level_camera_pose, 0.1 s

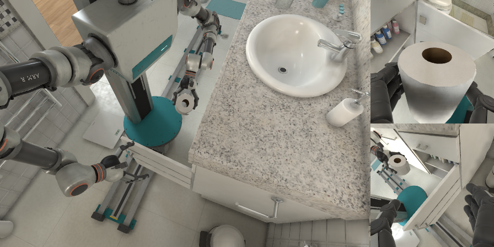R -191 733 246, 58 66 48, 35 33 -88, 120, tips 0 -70 145, 23 68 147, 0 68 146, -23 68 147. L -3 885 622, -19 64 -74, -98 -19 9, 90, tips 0 56 145, 23 -51 146, 0 -51 146, -23 -51 146. Base. Camera 1323, 0 87 49, 100 0 0
R452683311558566548535533412120t500500500i500500500m500500500r500500500 L499721405481564426402481509090t500500500i500500500m500500500r500500500 B500500500

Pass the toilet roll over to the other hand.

R455685312557567548530537412120 L493717391480565427402481510075t500493501i500507500m500505500r500505500
